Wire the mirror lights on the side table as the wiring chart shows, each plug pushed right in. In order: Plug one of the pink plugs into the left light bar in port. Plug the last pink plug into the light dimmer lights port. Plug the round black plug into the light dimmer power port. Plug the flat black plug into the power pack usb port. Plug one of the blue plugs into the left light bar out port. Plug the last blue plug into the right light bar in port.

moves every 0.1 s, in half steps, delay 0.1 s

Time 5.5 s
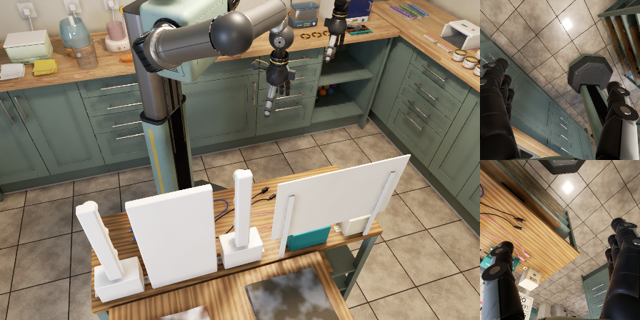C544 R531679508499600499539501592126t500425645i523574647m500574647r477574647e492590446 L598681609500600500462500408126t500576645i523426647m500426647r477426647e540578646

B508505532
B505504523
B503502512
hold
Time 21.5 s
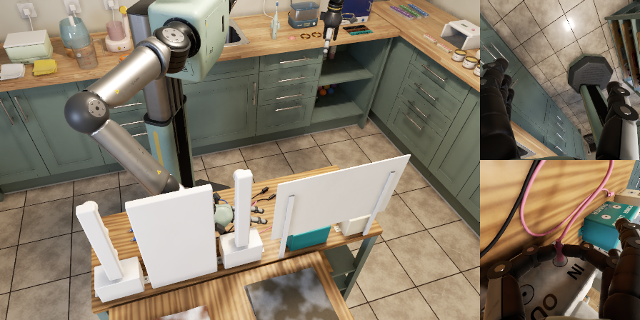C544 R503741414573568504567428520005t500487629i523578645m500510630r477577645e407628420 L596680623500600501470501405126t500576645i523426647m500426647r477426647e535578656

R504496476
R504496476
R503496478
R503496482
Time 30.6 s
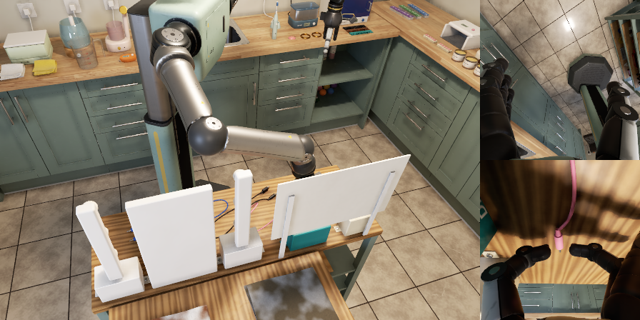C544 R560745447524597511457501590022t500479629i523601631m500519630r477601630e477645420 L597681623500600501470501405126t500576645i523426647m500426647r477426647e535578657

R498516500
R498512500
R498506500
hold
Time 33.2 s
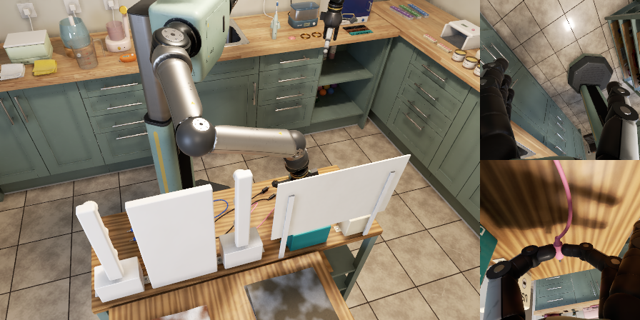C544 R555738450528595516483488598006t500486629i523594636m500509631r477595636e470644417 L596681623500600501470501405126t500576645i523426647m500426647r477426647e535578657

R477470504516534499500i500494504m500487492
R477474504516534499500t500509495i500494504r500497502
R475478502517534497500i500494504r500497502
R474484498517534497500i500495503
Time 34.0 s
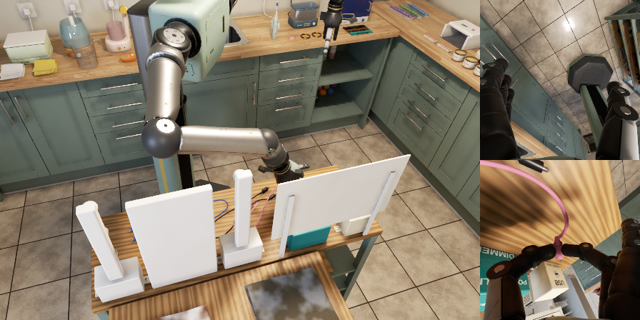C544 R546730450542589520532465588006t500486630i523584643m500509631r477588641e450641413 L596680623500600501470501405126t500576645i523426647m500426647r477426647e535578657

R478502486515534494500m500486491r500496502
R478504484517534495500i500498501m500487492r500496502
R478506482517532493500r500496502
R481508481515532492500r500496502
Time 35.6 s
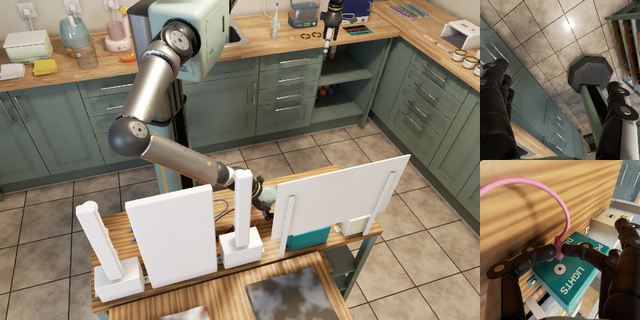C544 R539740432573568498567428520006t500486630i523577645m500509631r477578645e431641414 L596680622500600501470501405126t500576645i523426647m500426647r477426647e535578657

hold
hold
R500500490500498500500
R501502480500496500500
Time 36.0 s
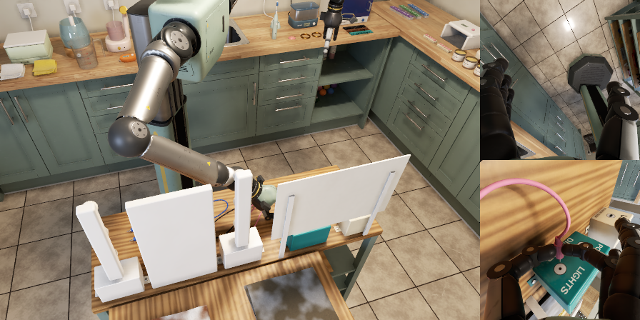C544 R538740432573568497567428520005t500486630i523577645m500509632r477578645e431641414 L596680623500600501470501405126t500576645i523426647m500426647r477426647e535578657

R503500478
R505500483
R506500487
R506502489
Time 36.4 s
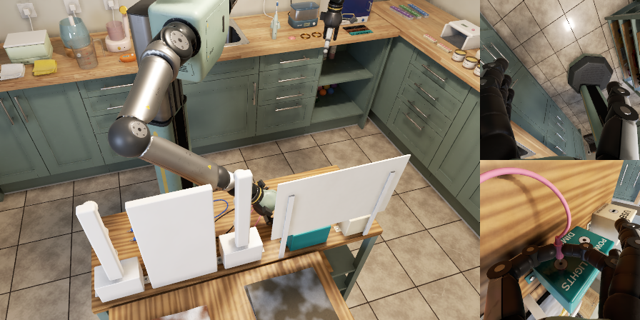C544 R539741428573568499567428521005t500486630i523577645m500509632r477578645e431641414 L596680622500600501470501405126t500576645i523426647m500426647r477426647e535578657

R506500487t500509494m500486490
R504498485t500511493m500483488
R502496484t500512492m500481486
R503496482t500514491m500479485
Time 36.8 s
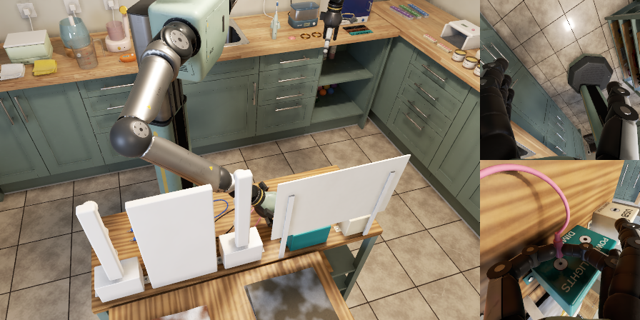C544 R540742427573568499567428521005t500486630i523577645m500509631r477578645e432642414 L596681623500600501470501404126t500576645i523426647m500426647r477426647e535578657

R501496482t500515489m500477482
R501494482t500517488m500475480
R503496480
R503496478
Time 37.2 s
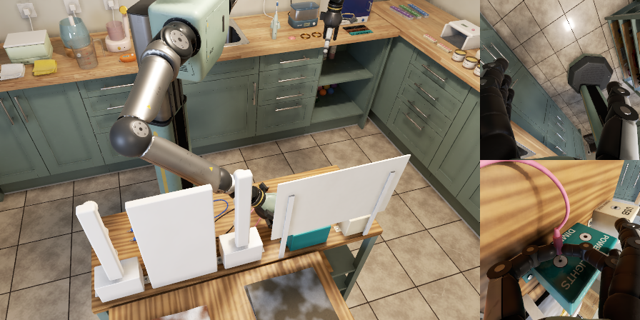C544 R541741425573568499567428521005t500486630i523577645m500509631r477578645e431641414 L596681623500600501470501405126t500576645i523426647m500426647r477426647e535578657

R504496476
R504496474
R504494472
R502494472
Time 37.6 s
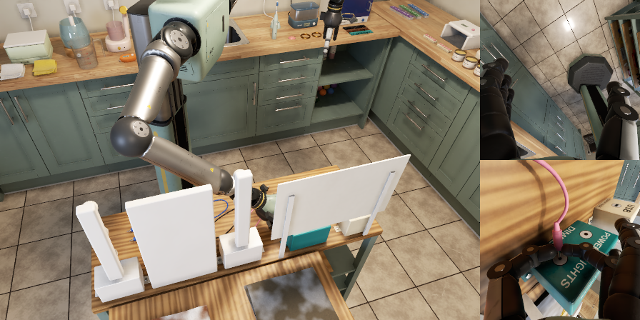C544 R541741424573568500567428521005t500486630i523577645m500509631r477578645e432642414 L596681623500600501470501405126t500576645i523426647m500426647r477426647e535578656

R501496480
R500498486
hold
hold
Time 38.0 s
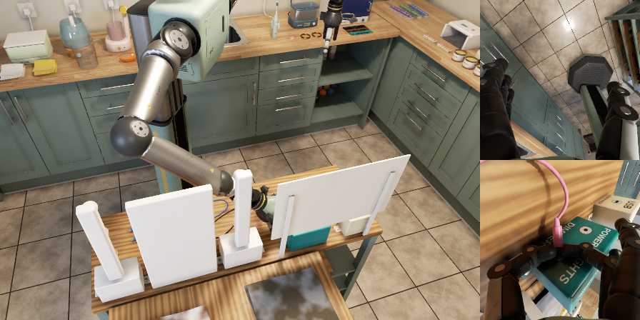C544 R542741422573568500567428521005t500486630i523577645m500509631r477578645e432641413 L596681623500600501470501405126t500576645i523426647m500426647r477426647e535578656

R497498495
R493498505
R492498515
R488498526500498500500t500515488m500477483r500499501
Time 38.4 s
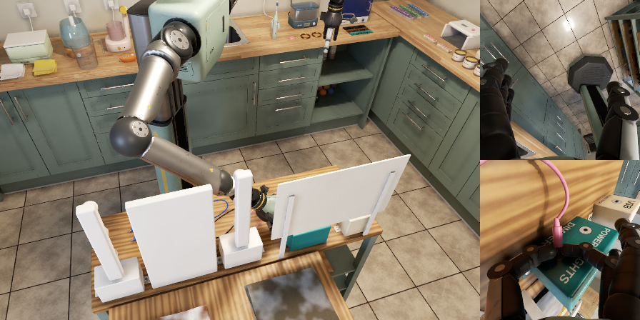C544 R541741423573568499567428521005t500486630i523577645m500509631r477578645e431641413 L597681622500600501470501405126t500576645i523426647m500426647r477426647e535578656

R489488533497494506500t500512491i500498501m500482488r500497501
R492480537494492513500t500509494m500488493
R496482536491488519500t500509493i500499501m500486491r500498501
R499490534486484522500m500488492r500501500
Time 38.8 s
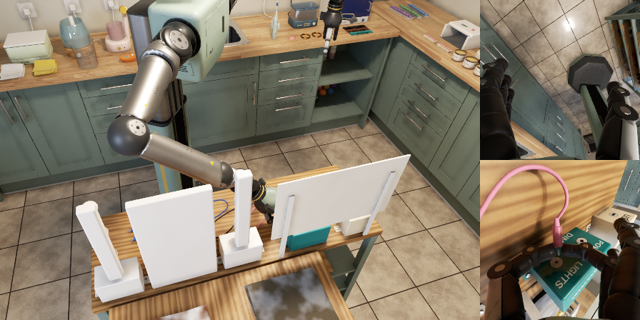C544 R539739429569573500570434526005t500486630i523576646m500509631r477575646e431640413 L596680622500600501470501405126t500576645i523426647m500426647r477426647e535578656

R506498529484482526500i500501499m500486491e539504496
R512500524483480528500e551510496
R518502517484480526500t500511492i500501499m500484489r500501499e561510497
R518506515484478526500t500513491m500482487e569514501
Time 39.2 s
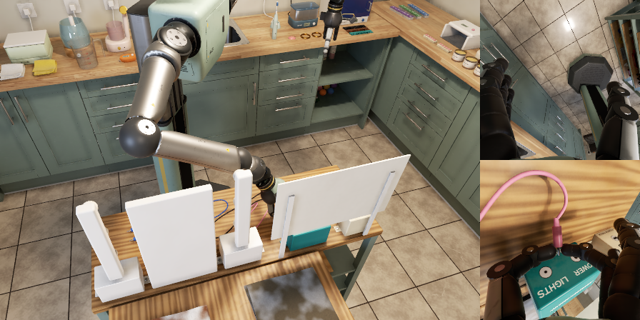C544 R541739435554584500576452543005t500486630i523576645m500509631r477577646e438641413 L596681622500600501470501405126t500576645i523426647m500426647r477426647e535578656

R522504512482478525500t500514490i500501500m500480485
R523506510480478525500t500516488m500477483
R523508506480478523500t500517487m500476481
R524510504480478523500
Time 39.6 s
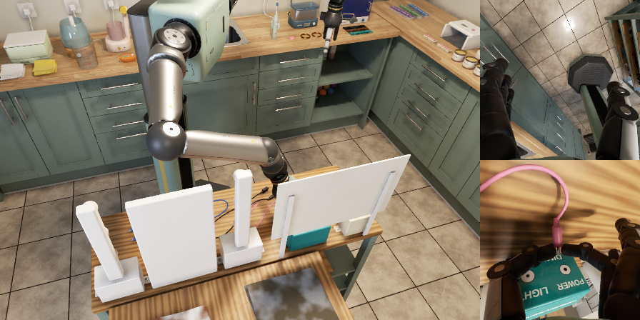C544 R546741437538592496574473561005t500486630i523578645m500509631r477577645e453644413 L596680623500600501470501405126t500576645i523426647m500426647r477426647e535578657

R524510502480478523500t500514490i500499500m500480486r500499501
R522508501480480521500
R516508501483484516500
R512506500486486512500t500511492m500484490
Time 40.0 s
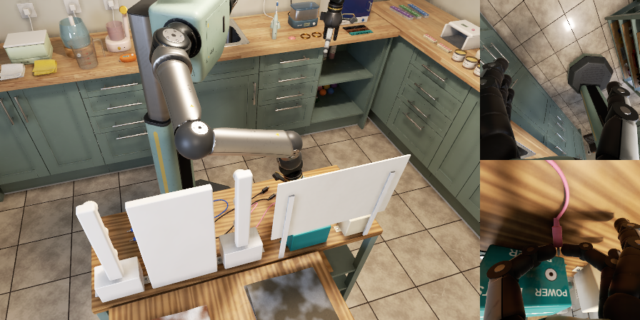C544 R551743437524596488566493575005t500486630i523577645m500509631r477577645e469646417 L597681623500600501470501405126t500576645i523426647m500426647r477426647e535578657

R504512501t500509494i500499501m500488493r500499500
R500516500i500500501
R496516499r500501500
R498512502500500500500i500501500m500486491
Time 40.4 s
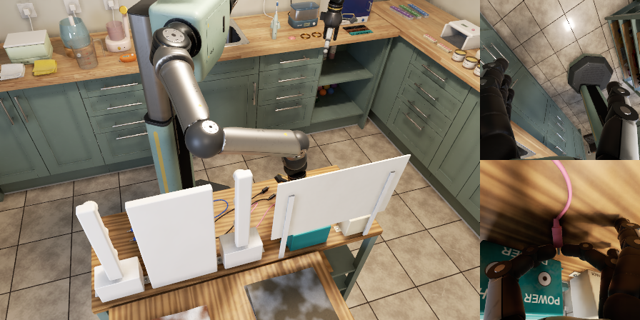C544 R552745437520597484562500578005t500486630i523577646m500509632r477576646e475647419 L597681623500600501470501405126t500576645i523426647m500426647r477426647e535578657

R498514502t500511492m500484489
R498514502498500502500t500513491m500482487
Rt500514490i500499500m500479485
Rt500515489m500477483r500500499
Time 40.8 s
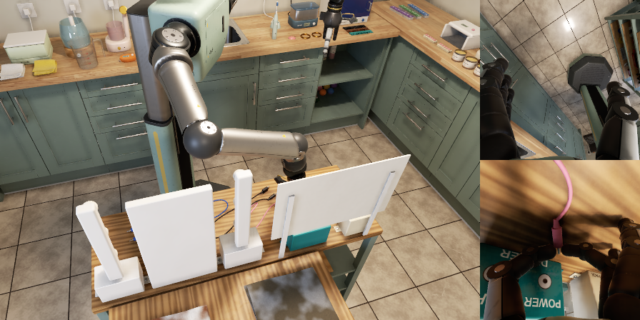C544 R552746436521597486562498578005t500486630i523580644m500509632r477578646e475648419 L596680623500600501470501405126t500576645i523426647m500426647r477426647e535578657

Rt500517488m500475481
Ri500497501
hold
Rt500511492i500498501m500483488
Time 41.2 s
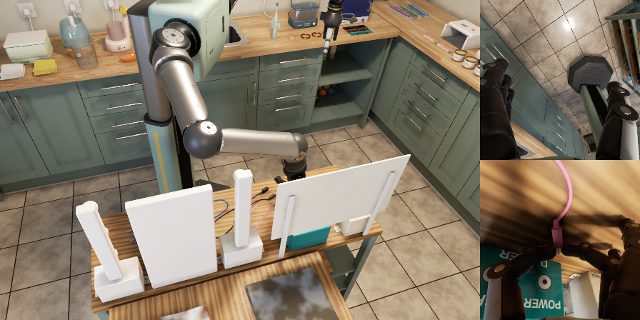C544 R552747436521597486562498578005t500486630i523581643m500509632r477577645e474648419 L596680623500600501470501405126t500576645i523426647m500426647r477426647e535578656

Rt500503499i500499501m500495498
R496506501t500499500i500500501m500501500
Ri500499500
Rt500498500
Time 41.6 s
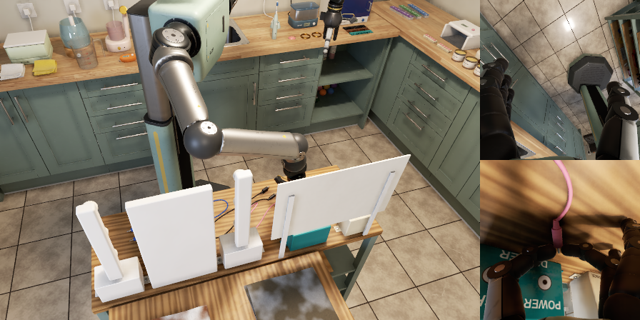C544 R552747436521597486562498578006t500486630i523583643m500509632r477577645e475648419 L596681623500600501470501405126t500576645i523426647m500426647r477426647e535578657

Ri500498501m500502500
R495502503t500496500i500499501m500505500r500501500
R493498505t500493499i500504498m500508499r500510495
R489492506i500510494m500508499r500514493
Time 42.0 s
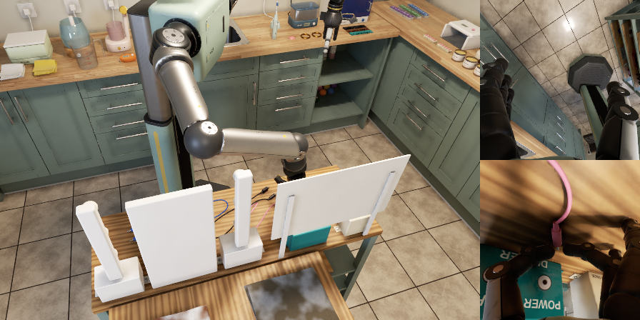C544 R552747437521597485562499578011t500483630i523584642m500512632r477578645e475648419 L596680623500600501470501405126t500576645i523426647m500426647r477426647e535578657

R486488510t500496499i500518487r500517490
R484484512t500499500i500517488r500516490
R484486510i500510492r500511491
R489490508r500507494
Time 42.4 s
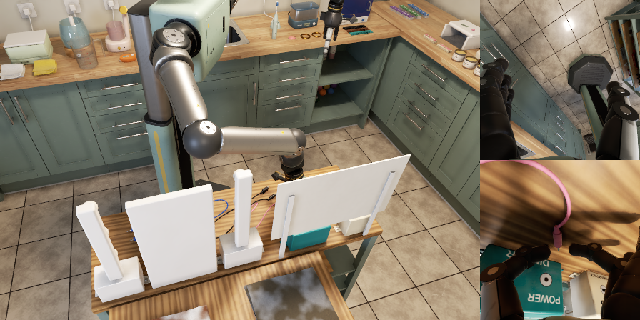C544 R549744439520597484562500578022t500479629i523601630m500519631r477597634e474647419 L597680623500600501470501405126t500576645i523426647m500426647r477426647e535578657

Rr500504497
Rr500503498
R498500500i500501500
hold
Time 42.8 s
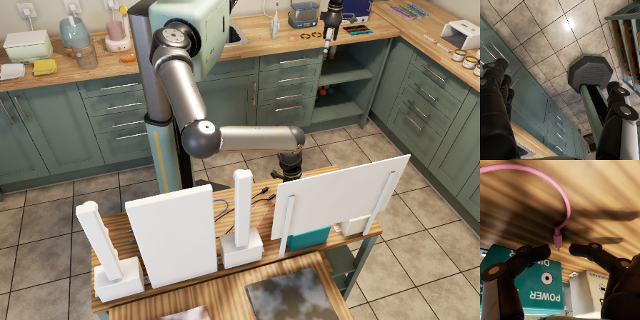C544 R549744439520597484562500578022t500479629i523602629m500519631r477603629e473647419 L597681623500600501470501405126t500576645i523426647m500426647r477426647e535578657

hold
hold
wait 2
R498498498500504500500
R501500494500508500500
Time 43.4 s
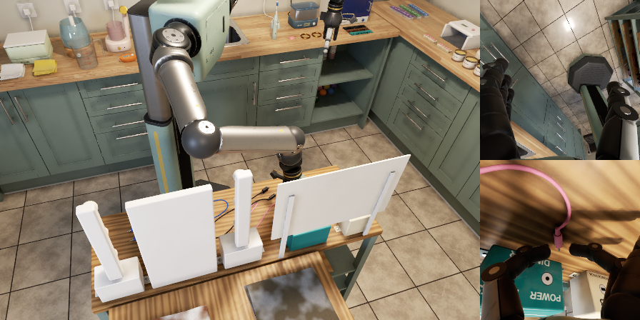C544 R549744439520597484562500578022t500479629i523603629m500519631r477603629e473647419 L596680623500600501470501405126t500576645i523426647m500426647r477426647e535578657

R503512496500508500500
R500524500
R498524502
R498518500
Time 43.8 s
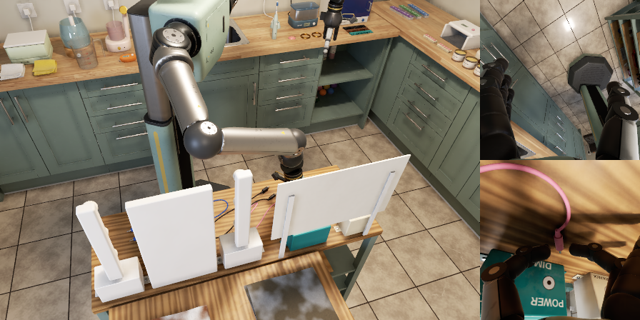C544 R549747439519597483566500575022t500479629i523603629m500519631r477603629e474648419 L596681623500600501470501405126t500576645i523426647m500426647r477426647e535578657

R498514500
R498510500
Ri500499501
Ri500499501
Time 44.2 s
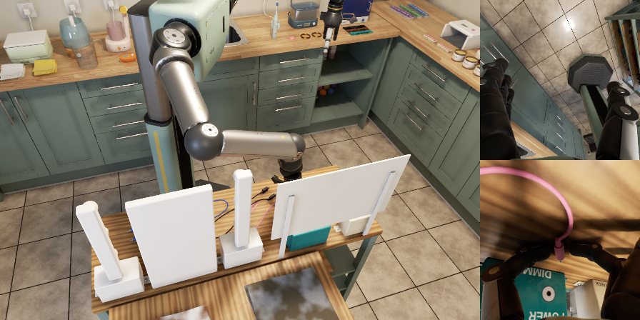C544 R549750439519597483566500575022t500479629i523603628m500519631r477603629e475650420 L596680623500600501470501405126t500576645i523426647m500426647r477426647e535578657

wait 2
R498504502t500503500m500496500
Rt500505500m500495500
Rm500495500
Rm500495500
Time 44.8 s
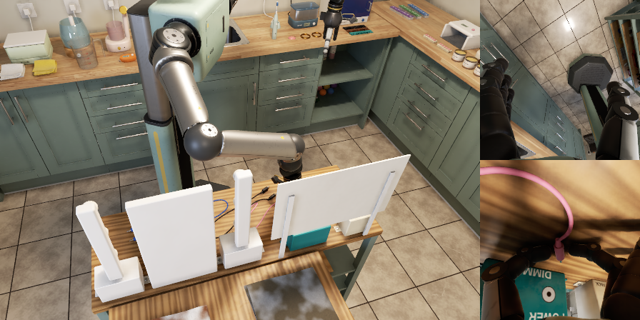C544 R549750439520597483566499575018t500481629i523603628m500517631r477603629e474650420 L596680623500600501470501405126t500576645i523426647m500426647r477426647e535578657

R496502501t500503500m500495500
Rm500495500
Rt500503500m500495500
Rt500501499m500496498
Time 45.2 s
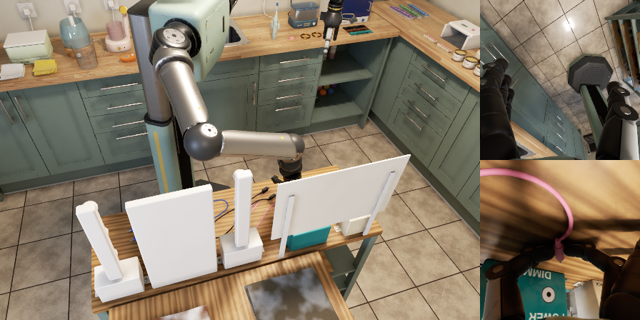C544 R549750439520597484566499575009t500485629i523604628m500511631r477603629e474650420 L596681623500600501470501405126t500576645i523426647m500426647r477426647e535578657

Rt500507496i500496503m500487492r500497503
R498500500t500512492i500493506m500480485r500494505
R498492500t500514491m500478484r500492506
R496484499t500515491i500494505m500478484r500493505
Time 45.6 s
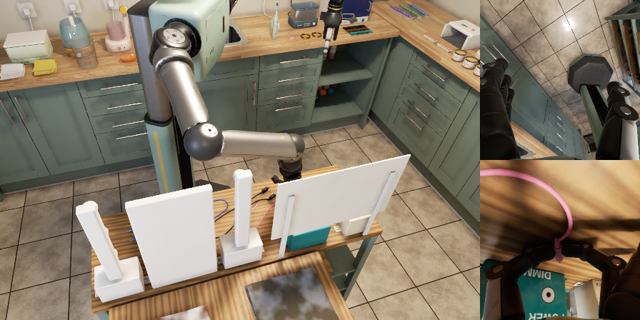C544 R549750439520597484566499575006t500485628i523603628m500509630r477602630e474650420 L596681623500600501470501405126t500576645i523426647m500426647r477426647e535578657

R494476499503504496500i500494505r500494505
R490472498509510491500t500512493i500494505m500482488r500493504
R486472496514514486500t500508496i500494505m500486492r500493504
R485472496517518480500t500506497i500493505m500489494r500493504
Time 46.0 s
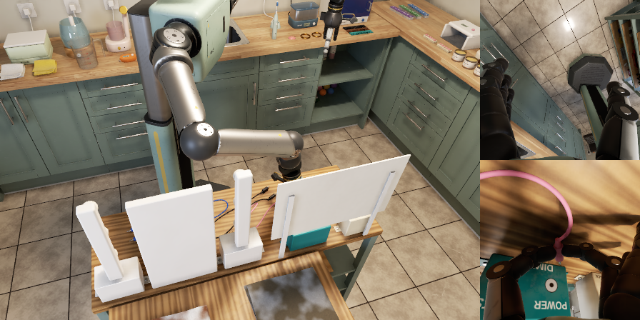C544 R548746439522597486568495573005t500486628i523596635m500509630r477593637e471648418 L597681623500600501470501405126t500576645i523426647m500426647r477426647e535578657

R483474495520520479500t500507496i500494504m500488493r500493504
R483476495520520477500t500507497m500489494r500493504
R481482495520520477500i500496503r500493504
R481486493520522475500t500507496i500496503m500488493r500494503
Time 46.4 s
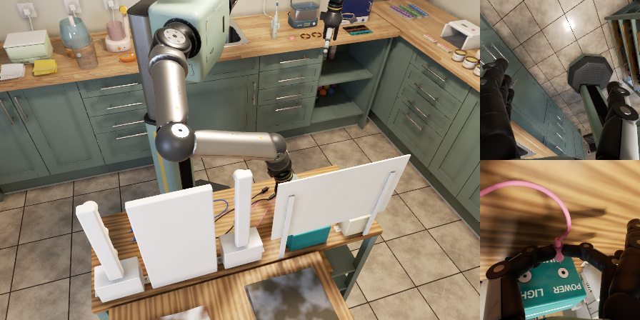C544 R545740438535593494576475560005t500486628i523589640m500509630r477584642e456645414 L596680623500600501470501405126t500576645i523426647m500426647r477426647e535578657

R481494493520522475500
R479500493519520473500i500501499
R479502491517520472500t500509495m500485491
R481506489517520472500t500511494m500483489
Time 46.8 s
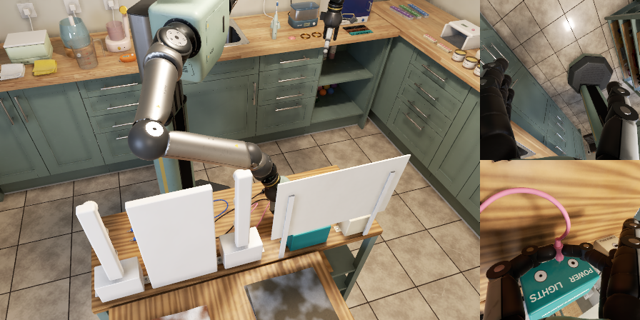C544 R542739436552585500577453542005t500486629i523586642m500509630r477578645e441642413 L596680623500600501470501405126t500576645i523426647m500426647r477426647e535578657

R485508490515518472500t500512492m500481487
R486510488512518474500t500513491m500479485
R488508488510514477500t500515490m500477483
R491506491505510483500
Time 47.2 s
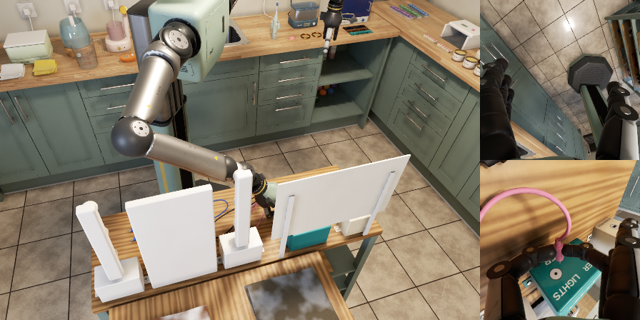C544 R539740434568573499571434525005t500487628i523584643m500509630r477578645e432641413 L596680623500600501470501405126t500576645i523426647m500426647r477426647e535578657

R495502495502506490500t500514491m500478484
Rt500511494i500503498m500483489r500498501
Rt500507496m500488493r500497501
Ri500504498r500498501
